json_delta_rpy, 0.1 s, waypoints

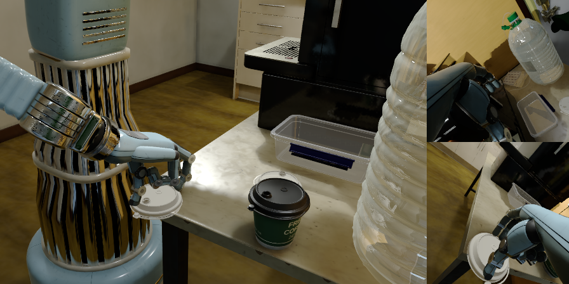R 492 -284 27, 0 1 -100, 29 96 1, 69, tips 16 46 128, 25 131 127, 7 131 127, -9 63 65, -21 61 56. L 485 48 450, 0 0 -100, -100 0 0, 108, tips 16 -23 126, 25 -155 127, 6 -155 127, -11 -156 122, -28 -156 103. Camera 879 -752 410, -46 78 -43, 85 52 4

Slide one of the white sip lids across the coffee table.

{"right": {"position": {"x": 0.2, "y": 0.1, "z": 23.5}, "rotation": {"roll": 0.0, "pitch": -0.1, "yaw": 0.0}, "grip": 0.73, "thumb": {"thumb_x": 0.0, "thumb_y": -6.1, "thumb_z": -0.5}, "index": {"index_x": 0.0, "index_y": 7.1, "index_z": 0.0}, "middle": {"middle_x": 0.0, "middle_y": 7.1, "middle_z": 0.0}, "ring": {"ring_x": 0.0, "ring_y": 0.0, "ring_z": 2.0}, "little": {"little_x": 0.0, "little_y": 0.0, "little_z": 1.5}}, "left": {"position": {"x": 0.0, "y": -0.3, "z": 0.1}, "rotation": {"roll": -0.1, "pitch": 0.1, "yaw": 0.0}}}
